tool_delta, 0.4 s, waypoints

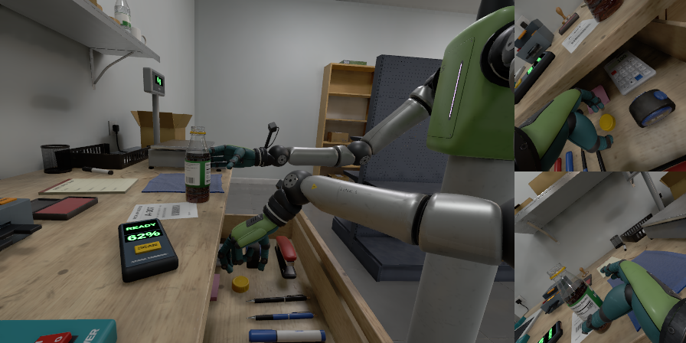R -118 117 675, -56 20 -80, -83 -17 53, 96, tips 15 -12 123, 21 106 124, 4 106 125, -13 107 122, -28 104 102. L -8 325 480, 0 100 1, 100 -1 6, 56, tips 15 -12 124, 24 -83 125, 7 -83 125, -10 -40 66, -22 -39 59. Camera 376, 1 21 98, 100 -6 0

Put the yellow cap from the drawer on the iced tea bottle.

R499498564499501500500i500500500r500500500 L492485530500500499499t500501500i500501500m500500500r500500499l501500500
